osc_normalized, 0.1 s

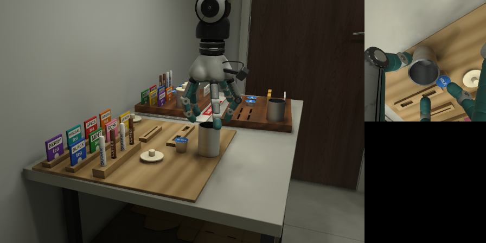R 545 39 913, 0 0 -100, 99 11 0, 71, tips 0 -43 147, 113 -37 129, 25 35 146, -25 35 147, -112 -36 130. Base. Camera 329 819 1174, 33 -89 -33, -94 -35 1

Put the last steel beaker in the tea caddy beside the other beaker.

[-0.004, -0.008, 0.000, 0.000, 0.000, 0.000, 0.10, 0.000, 0.000, 0.000, 0.000, 0.000, 0.000, 0.000, 0.000, 0.000, 0.000, 0.000, 0.000, 0.000, 0.000, 0.000, 0.000, 0.000, 0.000]
